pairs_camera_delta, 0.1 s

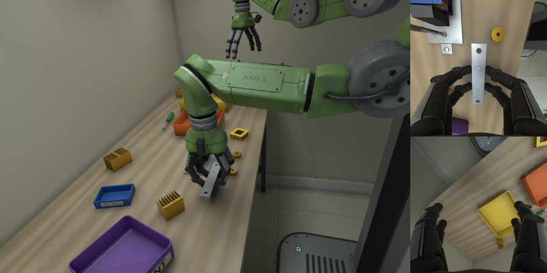R 161 -352 1018, 11 87 48, -77 38 -51, 126, tips 18 -74 147, 18 74 147, -18 74 147, -18 -74 147. L 17 103 611, 13 86 50, 95 3 -30, 20, tips 19 17 146, 18 -18 147, -18 -18 146, -18 17 146. Base. Camera 435, -11 -87 -49

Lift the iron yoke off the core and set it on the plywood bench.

R: position x=+0 y=+0 z=+0 middle middle_x=+0 middle_y=+0 middle_z=+0 | L: position x=+3 y=+20 z=+12 rotation rx=-0.1 ry=-0.1 rz=+0.3 grip=-1 thumb thumb_x=+0 thumb_y=+1 thumb_z=+0 index index_x=+0 index_y=-1 index_z=+0 middle middle_x=+0 middle_y=-1 middle_z=+0 ring ring_x=+0 ring_y=+1 ring_z=+0 | base forward=+0 left=+0 turn_left=+0.0
